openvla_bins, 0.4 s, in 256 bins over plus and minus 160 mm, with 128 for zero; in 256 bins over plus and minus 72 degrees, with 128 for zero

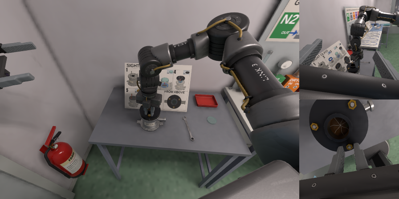R -2 67 635, 0 73 68, 95 22 -23, 21. L -340 -109 350, 94 -26 22, 33 85 -41, 110. Base. Camera 635, 0 -73 -68

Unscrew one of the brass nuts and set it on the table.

128 133 133 128 128 128 49 128 128 128 128 128 128 255 128 128 128
